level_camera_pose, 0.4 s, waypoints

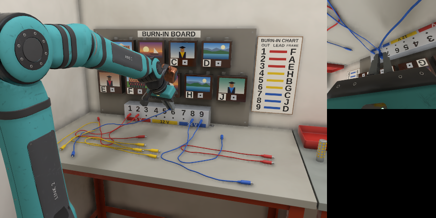R 26 343 1105, 37 78 51, -81 0 59, 11. Camera 1277, 0 30 95, 100 1 0
R506586526537578551419500559011

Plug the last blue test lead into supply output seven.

R517595540521575563405500532000
